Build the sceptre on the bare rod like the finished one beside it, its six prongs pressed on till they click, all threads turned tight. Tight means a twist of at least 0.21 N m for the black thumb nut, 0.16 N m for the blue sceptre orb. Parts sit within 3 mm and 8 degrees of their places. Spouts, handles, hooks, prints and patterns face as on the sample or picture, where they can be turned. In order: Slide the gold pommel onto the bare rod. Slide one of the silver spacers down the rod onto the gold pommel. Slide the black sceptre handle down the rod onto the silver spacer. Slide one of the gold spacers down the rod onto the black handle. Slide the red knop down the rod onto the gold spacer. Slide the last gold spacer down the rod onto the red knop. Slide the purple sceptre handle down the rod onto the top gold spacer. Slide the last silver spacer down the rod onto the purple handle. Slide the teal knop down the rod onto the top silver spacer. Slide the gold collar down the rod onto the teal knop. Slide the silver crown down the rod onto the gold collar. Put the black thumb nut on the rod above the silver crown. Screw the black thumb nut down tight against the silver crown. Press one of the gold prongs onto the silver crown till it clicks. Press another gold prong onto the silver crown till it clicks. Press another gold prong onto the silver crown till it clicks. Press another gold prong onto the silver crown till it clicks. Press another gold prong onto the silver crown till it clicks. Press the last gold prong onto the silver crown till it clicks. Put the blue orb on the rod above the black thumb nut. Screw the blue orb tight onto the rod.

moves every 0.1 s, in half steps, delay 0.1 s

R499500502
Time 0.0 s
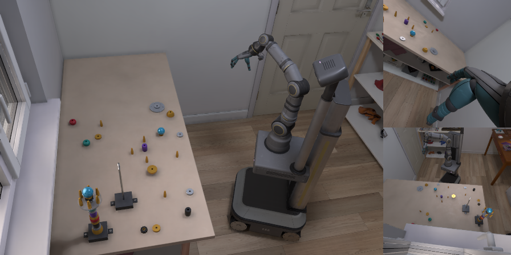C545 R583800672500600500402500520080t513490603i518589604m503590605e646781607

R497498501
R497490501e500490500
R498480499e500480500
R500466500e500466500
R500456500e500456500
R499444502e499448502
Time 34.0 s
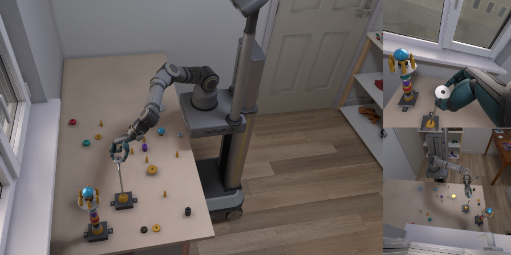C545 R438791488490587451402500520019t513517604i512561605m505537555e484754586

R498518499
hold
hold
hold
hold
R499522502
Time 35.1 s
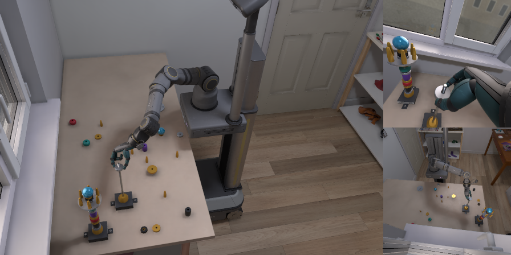C545 R438801488490586451402500520019t513517604i512561605m505537555e483756585

R497508503
hold
hold
hold
R499528502
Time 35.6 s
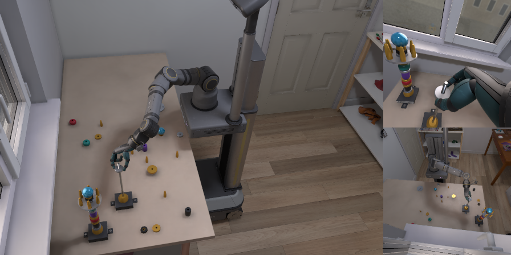C545 R438803488490586451402500520019t513517604i513561605m505537555e482758586

R499558502
R501594503
R499612502
R501622503e488552486
R499628502e491560485
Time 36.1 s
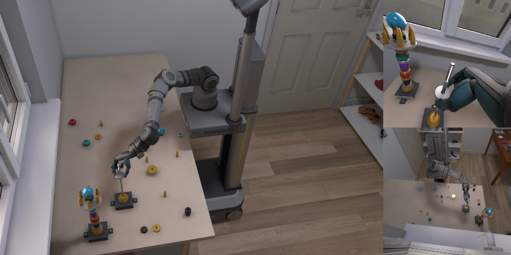C545 R438819488490586451402500520019t513517604i513561605m505537555e481763584

R499630502e494564482
R499628502e500564480
R501618503e502562479
R501604503e505556483
R501580503e505546487
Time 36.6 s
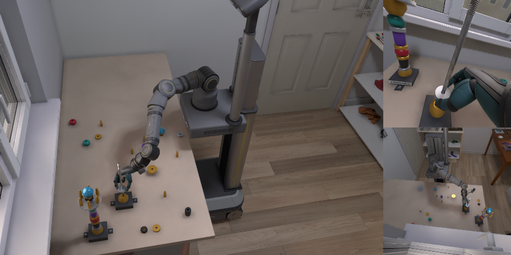C545 R438843488490587451402500520019t513517604i513561605m505537555e480775581

R499556502t500505500i501496500
R499532502t500502500i500499500
R499514502500498500500t500499500i500501500
Rt500498500
Rt500498500i500502500
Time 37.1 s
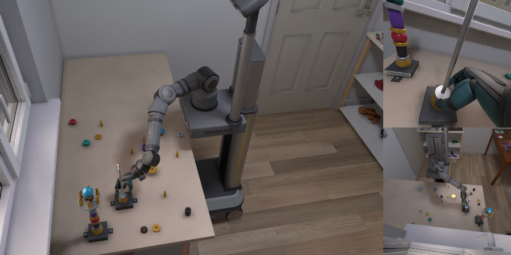C545 R438851488490587451402500520021t513516604i513562605m505537555e481780579

Rt500497500i500502500
Rt500494500i500506500m500500501
Ri500506500m500499504
Rm500500505
Rm500500505
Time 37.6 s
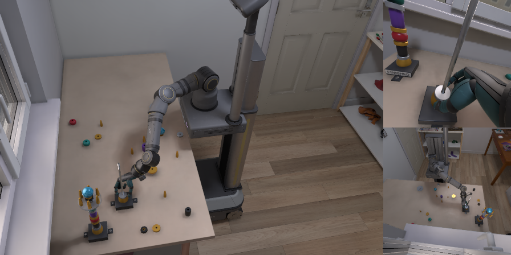C545 R438851488490587451402500520029t513510605i513568605m505537558e481780579

R500496504t500501500i500499500
R504490526t500501500i500499500m500500502
R513480551
R543472563500496500500
R578468558500492500500
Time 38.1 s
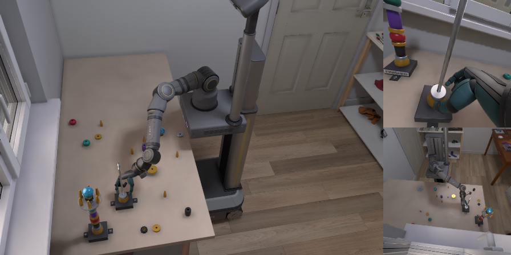C545 R440848493490586451402500519029t513511604i513568605m505537562e478774584

R610472533500488500500e493446527
R629476508501486498500e507460505
R639482484501484498500e516482483
R640488470501482498500
R640492461500482500500
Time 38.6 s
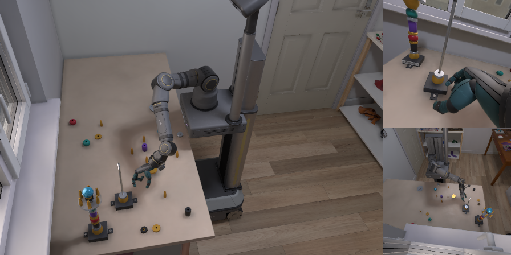C545 R463844495495587450401500510029t513511604i513568605m505537562e479767585

R637494457500482500500
R636496455500482500500
R637500453500480500500
R636502450500480500500
R634504450500480500500
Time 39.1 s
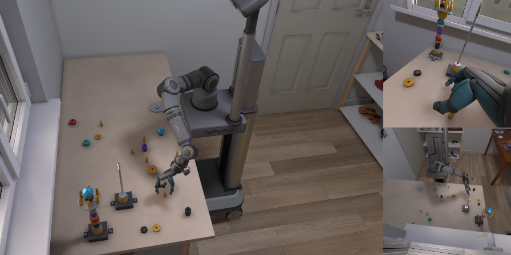C545 R490844486501587450400500498029t513511604i513568605m505537562e487768575

R631508451500482500500e557530446
R623514454500482500500
R600522464500486500500
R572530474498490499500
R540526486
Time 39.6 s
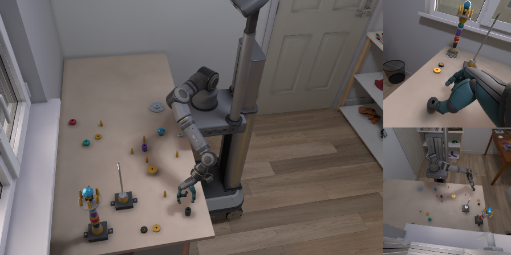C545 R512847477506587451401500487029t513511604i513568605m505537562e498773565

R518516494499496497500
hold
hold
R499498502500500500500
hold
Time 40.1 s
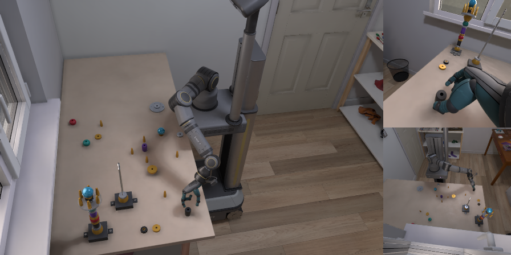C545 R515849476508587450401501485029t513511604i513568605m505537562e499775564

R499498502
hold
hold
R488520497
R480542496
R478562495
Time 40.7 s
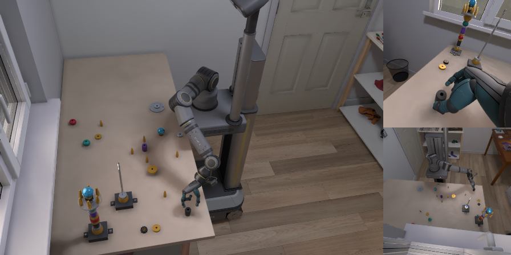C545 R514850476507587450401500486029t513511604i513568605m505537562e499775564

R484564498500498500500t500503500i500497500
R492548499t500505500i500495500
R497526501500500500500i500495500
Rt499504500i500495500
Rt499504500i500495500
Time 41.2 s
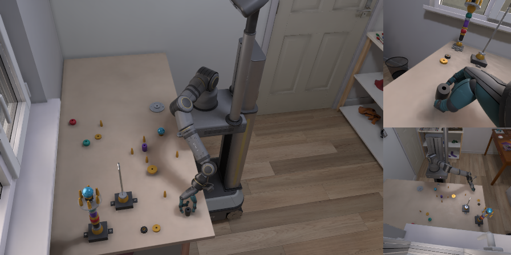C545 R512860475508587451401500485022t513515605i513563605m505537562e500781563

Rt500504500i500495500
Rt500504500i500495500
Rt500504500i500495500
Rt500505500i500494500
Rt500503499i500496499
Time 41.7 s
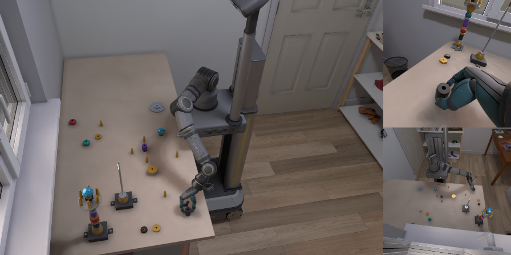C545 R512860475507587451401500486015t513519605i513557606m505537562e500781563

Rt501507498i501493498m500500498
R497484503t501511497i502489497m500500497
R494456504500498500500
R481422509500490500500t501512498i502488497m500500497e463448526
R460398518500476500500e439426548
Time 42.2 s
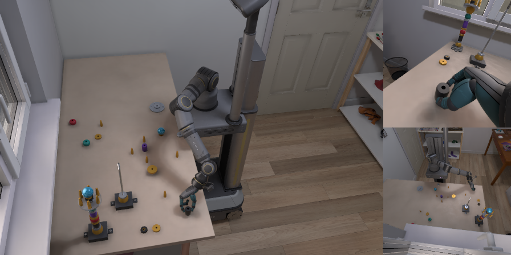C545 R511856475508587451401500484013t513520604i513556605m505537559e499778564

R439386527500468500500t501512497m500500497e422414572
R421384534500462500500t501513497
R412384539500466500500m500500498
R409388542500472500500i501488496m500500498
R406390543502482501500m500500498
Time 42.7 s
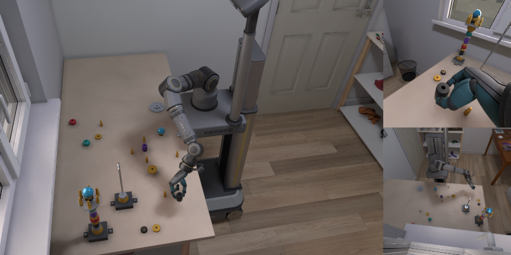C545 R500836480517587453406500465013t513521604i513556606m505537556e487764576

R407392541
R405392541500500500500m500501498e480442580
R405394541500508500500
R401396539500518500500
R400398536500528500500
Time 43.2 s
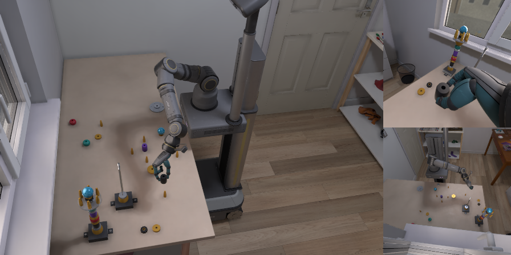C545 R482815488519587454407500462013t513521604i513556605m505538553e481751593

R396402532500536500500
R393406527500542500500
R391412522500546500500e508486506
R390420515500548500500e507498488
R390430508498550499500
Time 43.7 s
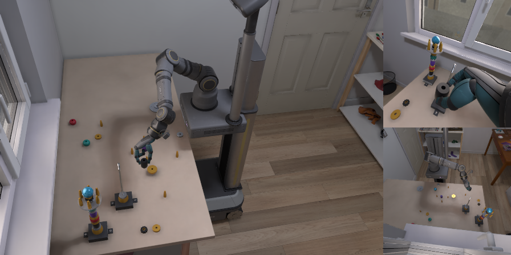C545 R459795494505587451401500489013t513521604i513556605m505538553e483744600

R392438505498550499500
R404448501500544500500
R422458500500536500500
R446472499499526502500
R470484500
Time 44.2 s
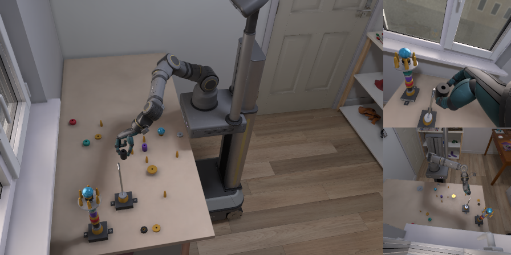C545 R441786494492587451402501517013t513521604i513556605m505538553e485746592

hold
hold
hold
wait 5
R495500485
R493504471
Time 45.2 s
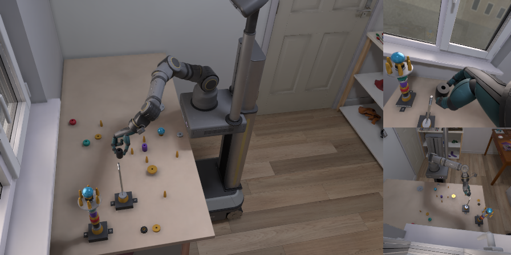C545 R439785494490587451402500520013t513521604i513556605m505538553e485747591

R493516465
R494526472
R497530486
R498528495
hold
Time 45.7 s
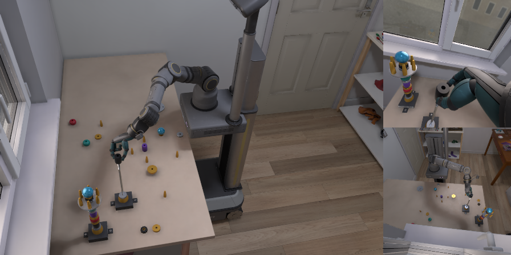C545 R438788489490587451402500520013t513521604i513556605m505538553e486751586

hold
hold
hold
hold
R498522504e491510501
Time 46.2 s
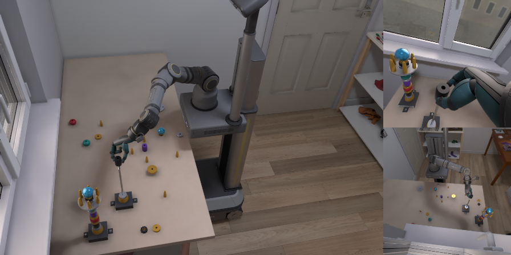C545 R438790488490587451402500520013t513521604i513556605m505538553e486752585

R499544502e488516502
R499554502e487518501
R499546502e491514501
R498530504
R497520503
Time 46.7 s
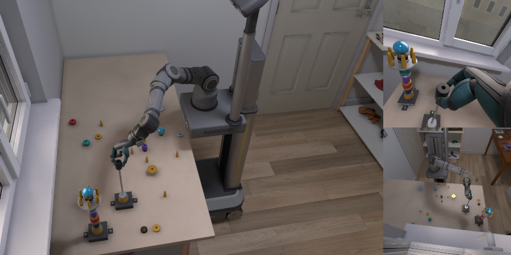C545 R438798488490587451402500520013t513521604i513556605m505538553e484754586

hold
hold
hold
R499526502
R499554502
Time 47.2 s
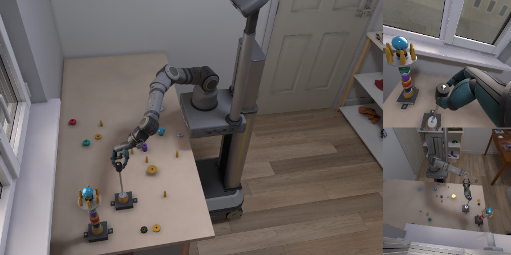C545 R438800488490587451402500520013t513520604i513556605m505538553e484755586

R499588502
R499608502
R499618502e486548488
R501622503e486554486
R499624502
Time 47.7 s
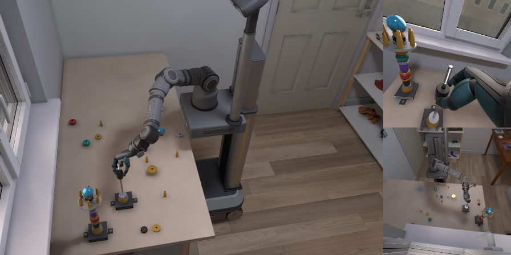C545 R438815488490587451402500520014t513520605i513556605m505538553e482759584

R499622502
R499612502
R501598503
R501574503
R499552502t500510498i501491498
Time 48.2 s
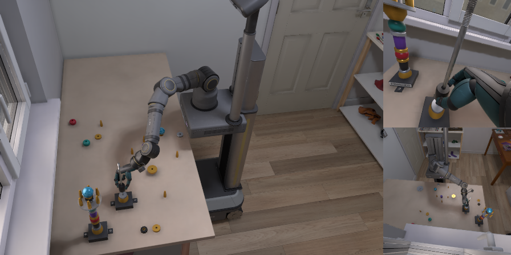C545 R438840488490587451402500520014t513520604i513556605m505538553e481772580

R499528502t500503499i500497499
Rt500499500i500501500
Rt500499500i500501500
Rt500498500i500501500
Rt500498500i500502500
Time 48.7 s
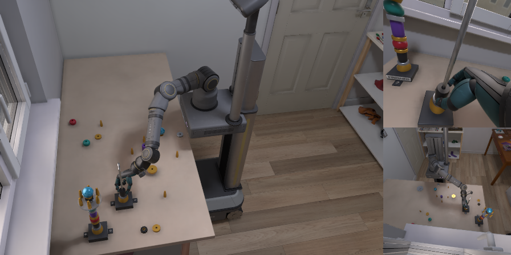C545 R438845488490587451402500520017t512518605i512558605m505538553e481774579

Rt500494500i500506500m500500501
Rt500494500i500507500m500499505
Ri500506500
Rm500500505
R500496506m500500505
R503488529t500495500i500506500
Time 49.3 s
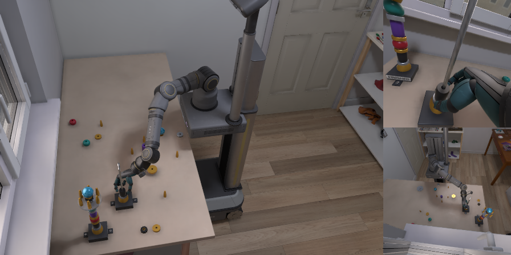C545 R438845488490587451402500520026t512512605i512565605m505537558e481774579

R506480559m500499503e473456549
R498480594500506500500e464444572
R480484620500512500500m500500501
R461494631501520498500
R448502636501524498500
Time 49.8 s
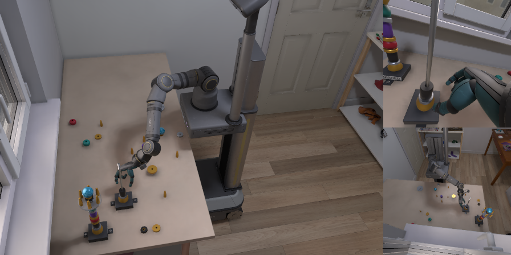C545 R437842502488586451403500523033t512508605i512571605m505536562e476764592

R439508635501528498500
R434510633500528500500
R432510632500530500500e483482567
R430512631500530500500
R431512629500530500500
